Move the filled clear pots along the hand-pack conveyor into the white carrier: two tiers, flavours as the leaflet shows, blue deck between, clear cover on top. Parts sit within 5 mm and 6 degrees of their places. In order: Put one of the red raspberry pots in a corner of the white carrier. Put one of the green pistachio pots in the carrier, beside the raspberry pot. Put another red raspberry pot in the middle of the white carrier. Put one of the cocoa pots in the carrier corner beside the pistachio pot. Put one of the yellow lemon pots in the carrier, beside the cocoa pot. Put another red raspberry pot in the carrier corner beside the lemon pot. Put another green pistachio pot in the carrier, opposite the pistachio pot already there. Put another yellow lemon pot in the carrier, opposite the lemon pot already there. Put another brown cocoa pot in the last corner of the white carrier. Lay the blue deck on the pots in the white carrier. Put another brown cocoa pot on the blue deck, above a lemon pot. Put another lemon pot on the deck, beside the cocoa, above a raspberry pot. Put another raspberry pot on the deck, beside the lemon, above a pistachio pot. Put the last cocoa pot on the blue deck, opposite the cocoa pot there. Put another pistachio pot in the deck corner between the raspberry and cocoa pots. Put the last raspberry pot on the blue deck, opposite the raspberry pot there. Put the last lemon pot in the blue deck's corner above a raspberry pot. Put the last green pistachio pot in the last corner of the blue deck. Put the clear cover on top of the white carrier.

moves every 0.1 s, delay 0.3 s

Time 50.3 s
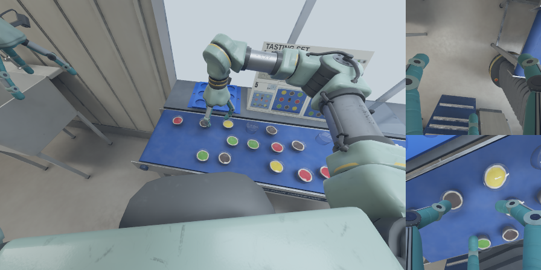C555 R509602348500600499545499411077t500453646i540523646m460523646e576547328 L379558350500600500590500544142t500582647i571459647m429459647e375517281

R432509517
R440513515
R451517512
R469518507
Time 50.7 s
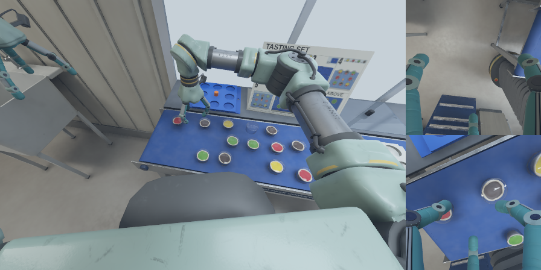C555 R484605356500600499545499411077t500453646i540523646m460523646e553548331 L379558350500600500590500544142t500582647i571459647m429459647e375517281

R484517503
R495511501
hold
hold
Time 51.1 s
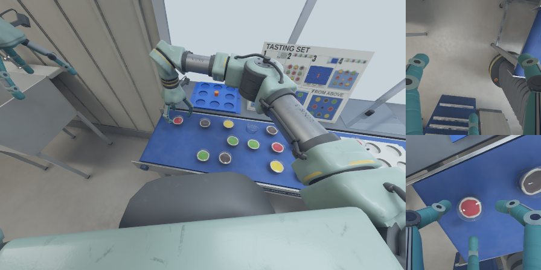C555 R474610358500600499545499411077t500453646i540523646m460523646e539551329 L379558350500600500590500544142t500582647i571459647m429459647e376517281

hold
hold
hold
hold
hold
